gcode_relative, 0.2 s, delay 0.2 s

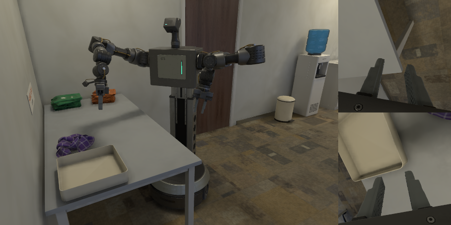R 683 -198 1042, 39 16 -91, -70 -59 -40, 33. L 422 288 991, 27 -14 -95, -29 93 -22, 33. Base. Camera 1615 620 1454, -86 -37 -36, -39 92 -2

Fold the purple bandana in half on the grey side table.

T1 G91 G1 X0.1 Y-0.5 Z0.1 A-0.1 B-0.1 C-0.5 S33.0
M100 (base) 37.8 -2.0 -6.8
